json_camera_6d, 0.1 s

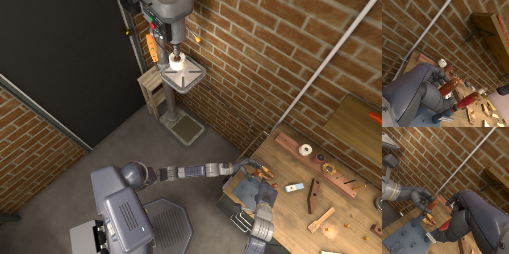R 315 282 1000, 15 12 98, 37 -93 6, 47, tips 15 4 124, 15 89 125, 6 43 74, -10 40 66, -22 39 60. L 344 234 1121, 85 52 -11, -52 77 -36, 40, tips 15 -19 124, 21 -74 125, 4 -74 125, -13 -75 122, -28 -77 109. Base. Camera 1295, -1 -43 -90
{"right": {"position": [0.315, 0.282, 1.000], "rotation": [-0.916, -0.359, 0.181, 0.375, -0.925, 0.059], "gripper": 0.047, "thumb": [0.015, 0.004, 0.124], "index": [0.015, 0.089, 0.125], "middle": [0.006, 0.043, 0.074], "ring": [-0.010, 0.040, 0.066], "little": [-0.022, 0.039, 0.060]}, "left": {"position": [0.344, 0.234, 1.121], "rotation": [0.108, -0.364, -0.925, -0.520, 0.772, -0.364], "gripper": 0.040, "thumb": [0.015, -0.019, 0.124], "index": [0.021, -0.074, 0.125], "middle": [0.004, -0.074, 0.125], "ring": [-0.013, -0.075, 0.122], "little": [-0.028, -0.077, 0.109]}, "base": [0.000, 0.000, 0.000]}

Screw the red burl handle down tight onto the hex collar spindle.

{"right": {"position": [0.315, 0.283, 1.000], "rotation": [-0.916, -0.359, 0.180, 0.375, -0.925, 0.059], "gripper": 0.047, "thumb": [0.014, 0.004, 0.124], "index": [0.015, 0.089, 0.125], "middle": [0.006, 0.043, 0.074], "ring": [-0.010, 0.040, 0.066], "little": [-0.021, 0.039, 0.060]}, "left": {"position": [0.344, 0.234, 1.121], "rotation": [0.114, -0.372, -0.921, -0.457, 0.804, -0.381], "gripper": 0.040, "thumb": [0.015, -0.020, 0.124], "index": [0.022, -0.074, 0.125], "middle": [0.004, -0.074, 0.125], "ring": [-0.013, -0.075, 0.121], "little": [-0.028, -0.076, 0.110]}, "base": [0.000, 0.000, 0.000]}
